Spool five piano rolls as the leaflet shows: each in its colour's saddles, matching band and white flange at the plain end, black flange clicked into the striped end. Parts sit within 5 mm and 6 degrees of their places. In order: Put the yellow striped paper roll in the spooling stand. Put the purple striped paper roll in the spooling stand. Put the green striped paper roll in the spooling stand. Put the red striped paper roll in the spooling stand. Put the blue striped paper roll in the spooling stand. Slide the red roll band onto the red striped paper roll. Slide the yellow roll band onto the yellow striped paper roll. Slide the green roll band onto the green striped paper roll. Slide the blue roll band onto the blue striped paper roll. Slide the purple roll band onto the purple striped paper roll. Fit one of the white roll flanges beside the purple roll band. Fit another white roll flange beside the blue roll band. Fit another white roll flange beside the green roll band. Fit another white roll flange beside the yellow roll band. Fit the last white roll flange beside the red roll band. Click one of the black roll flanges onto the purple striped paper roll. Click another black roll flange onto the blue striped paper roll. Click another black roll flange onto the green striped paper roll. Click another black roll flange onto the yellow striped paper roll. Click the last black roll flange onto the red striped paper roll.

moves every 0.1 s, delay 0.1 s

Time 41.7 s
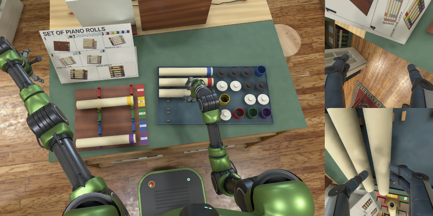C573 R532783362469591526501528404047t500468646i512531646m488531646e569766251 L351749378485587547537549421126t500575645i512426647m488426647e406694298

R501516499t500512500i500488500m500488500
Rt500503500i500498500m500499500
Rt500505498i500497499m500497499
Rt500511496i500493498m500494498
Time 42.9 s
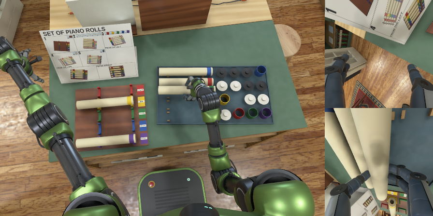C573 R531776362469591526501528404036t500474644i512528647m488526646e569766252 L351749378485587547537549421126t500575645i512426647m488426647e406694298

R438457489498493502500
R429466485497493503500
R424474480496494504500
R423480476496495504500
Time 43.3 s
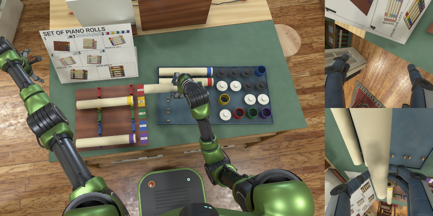C573 R512762359466591522507526404036t500474645i512528647m488526646e563764262 L351749378485587547537549421126t500575645i512426647m488426647e406694298

R422486473496496504500
R422490471
R421495471497499502500
R421498472
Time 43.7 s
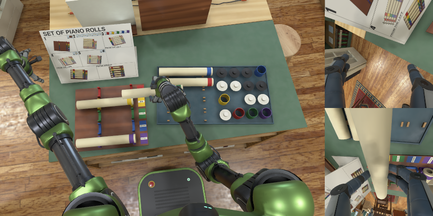C573 R487758350462591517510523403036t500474645i512528647m488526646e554761266 L351749378485587547537549421126t500575645i512426647m488426647e406694298

R420501473498501500500
R420503474499501499500
R420506475499501498500
R421509475499501497500
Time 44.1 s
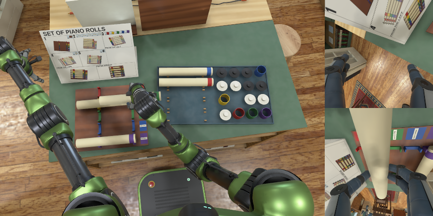C573 R457760341463592515510520402036t500474645i512528647m488526646e538756268 L351749379485587547537549421126t500575645i512426647m488426647e406694298

R424515474497501496500
R431521473496501496500
R448529476496500497500
R466535482497500498500
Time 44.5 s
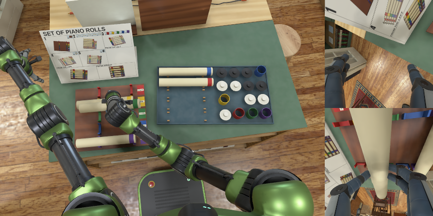C573 R435766334467594512509516402036t500474645i512528647m488525646e524749268 L350749379486587547537549421126t500575645i512426647m488426647e406694298

R483534489i500485496
R494527495
R499516498
R501508498
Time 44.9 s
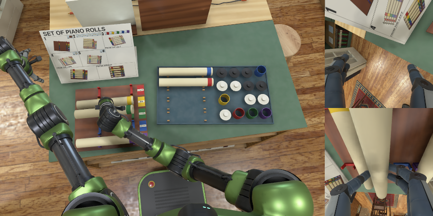C573 R430775331468594511510514401036t500474645i512528647m488525646e523748267 L351749379485587547537549421126t500575645i512426647m488426647e406694298

hold
hold
hold
hold
hold
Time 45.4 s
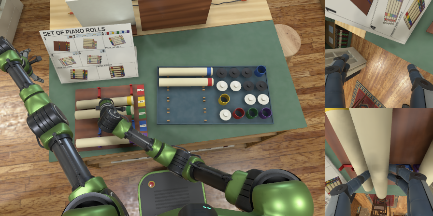C573 R430777331468594510510514401036t500474645i512528647m488525646e523748267 L351749379485587547537549421126t500575645i512426647m488426647e406694298

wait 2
R501504498499499505500
R501511497499498508500
R502518497499498508500
R502520498500498506500
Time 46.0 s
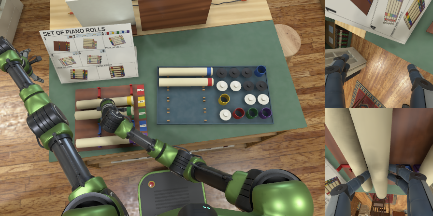C573 R430779331464593509510514401036t500474645i512528647m488525646e525750266 L350749379486587547537549421126t500575645i512426647m488426647e406694298

R502519499
R501515499t500511497i500488496m500491497
R501509499t500504499i500496499m500497499
Rt500499500i500501500m500501500
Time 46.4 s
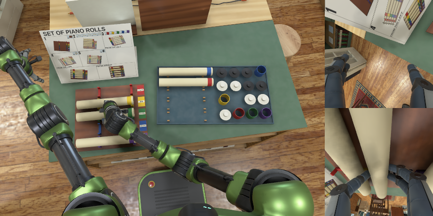C573 R430785330460591509511514402036t500473645i512527647m488525646e528752265 L351749379485587547537549421126t500575645i512426647m488426647e406694298

Rt500498500i500502500m500502500
Rt500497500i500503500m500503500
Rt500497500i500504500m500504500
Rt500497500
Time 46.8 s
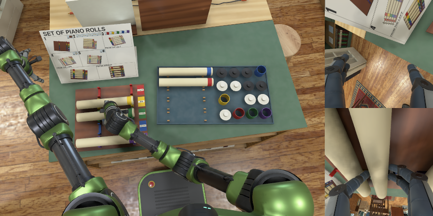C573 R430786330460591509511514402042t500470645i512530647m488528646e528752265 L351749378485587547537549421126t500575645i512426647m488426647e406694298

hold
Ri500501500m500502500
Rt500499500m500502500
Rt500499501
hold
Rt500499501
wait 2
R501488499
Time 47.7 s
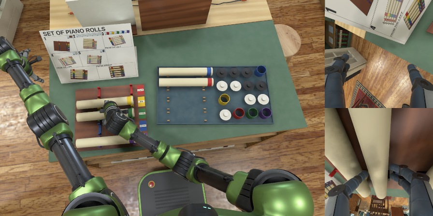C573 R430786330460591509511514402049t500467646i512533647m488532646e528752265 L351749379485587547537549421126t500575645i512426647m488426647e406694298

R502475500t500501500i500499500
R505456503m500499501
R512444509500501500500
R530449521499502500500i500499500m500499500
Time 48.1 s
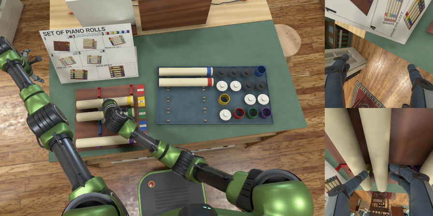C573 R431777331460591509511514402048t500467646i512532647m488532647e528752266 L351749378486587547537549421126t500575645i512426647m488426647e406694298

R548462534498503499500
R564478542498503499500
R573489544499503499500
R577496543
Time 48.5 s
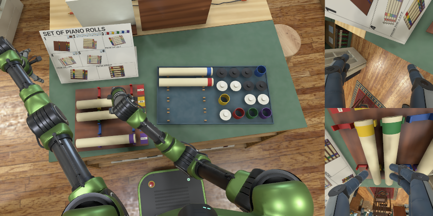C573 R445766342461591509508513401047t500467646i512531647m488531646e530751270 L351749379486587547537549421126t500575645i512426647m488426647e406694298

R579500540500502499500
R581501537501501499500
R582502535503501499500
R583502534505501498500
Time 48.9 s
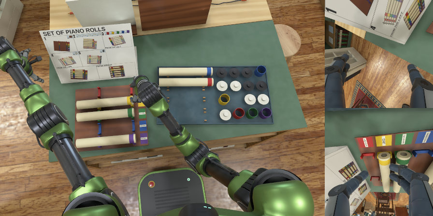C573 R470766355461592509506513401047t500467646i512531647m488531646e542755273 L351749379485587547537549421126t500575645i512426647m488426647e406694298

R583502533506500498500
R583503532507501497500
R583504530507501497500
R583507528508502497500
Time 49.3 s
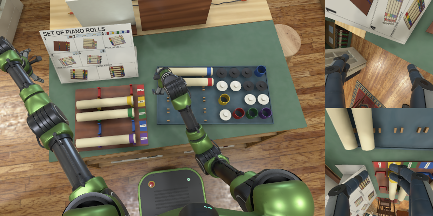C573 R496767366463592515506519402047t500467646i512531647m488531646e553759273 L351749378486587547537549421126t500575645i512426647m488426647e406694298

R582510526507503497500
R575513522506504497500
R566513518504505498500
R551513512
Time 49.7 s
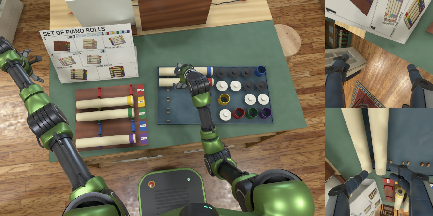C573 R521770374467591523504526403047t500467646i512531647m488531646e562761270 L351749378485587547537549421126t500575645i512426647m488426647e406694298

R536510508502503499500
R521506504
hold
hold
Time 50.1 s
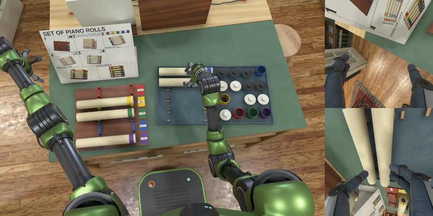C573 R532773377468591526501527404047t500467646i512531647m488531646e566762268 L351749378485587547537549421126t500575645i512426647m488426647e406694298

hold
hold
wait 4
R501511498
R501522497
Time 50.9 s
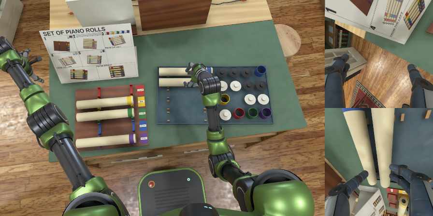C573 R533773378469591526501528404047t500467646i512531647m488531646e566762268 L351749378485587547537549421126t500575645i512426647m488426647e406694298

R501532497
R500535498
R501532499
R501525499t500505500i500496500m500496500
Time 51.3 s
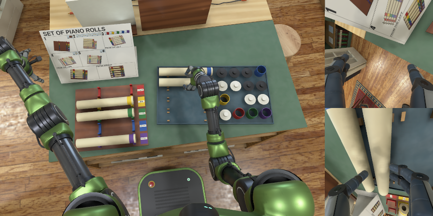C573 R532783377469591526501527404047t500467646i512531647m488531646e567763265 L351749378485587547537549421126t500575645i512426647m488426647e406694298

R501515499t500512500i500488500m500488500
R501508499t500505499i500496500m500497500
Rt500510497i500492498m500493499
R501503499500501499500t500516494i500488496m500490497
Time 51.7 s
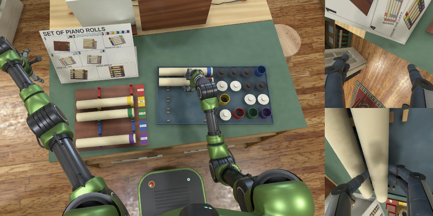C573 R532788377468591526501528404039t500471646i512528647m488527647e567764263 L351749378485587547537549421126t500575645i512426647m488426647e406694298

Rt500518494i500487496m500488497
R501500499t500518494i500486496m500487496
R501490499
R501476499
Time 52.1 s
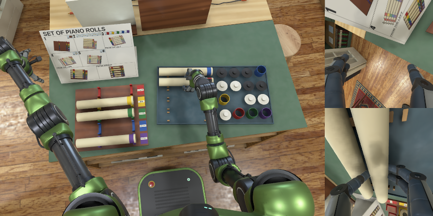C573 R532788377469591526501528404037t500473645i512527647m488526646e567764263 L351749378485587547537549421126t500575645i512426647m488426647e406694298

R496454499499499500500t500517495
R487438498499498501500
R465440496496497501500
R443452494493496502500
